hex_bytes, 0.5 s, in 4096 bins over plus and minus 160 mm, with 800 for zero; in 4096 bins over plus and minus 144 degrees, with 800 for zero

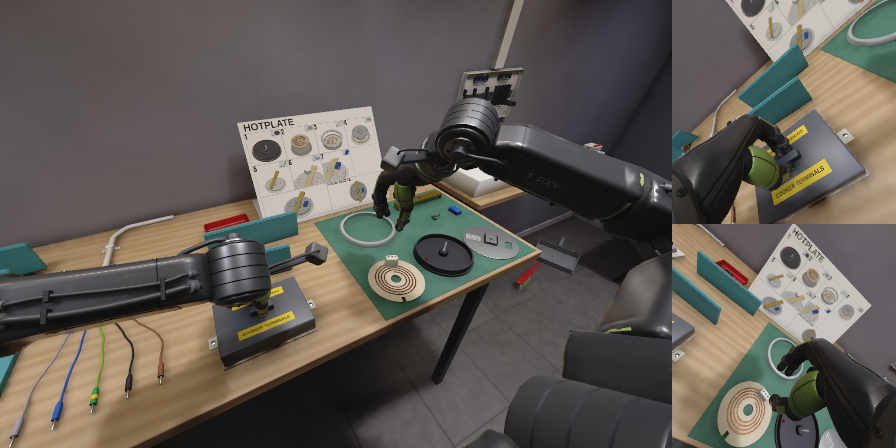R 109 307 444, 0 100 0, -45 0 89, 35, tips 15 22 124, 23 72 125, 6 72 125, -10 40 66, -22 40 59. L -140 419 320, 0 100 1, 42 1 -91, 9, tips 15 -35 123, 23 -59 125, 6 -58 125, -10 -43 56, -22 -41 51. Base. Head -32 36. Camera 1323, 0 59 81, 100 0 0

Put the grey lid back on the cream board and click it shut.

80180A805800800800A0A8008008008008008008008008008008008008008008007F27FC785800800800FFF800800800800800800800800800800800800800800800800800800800800
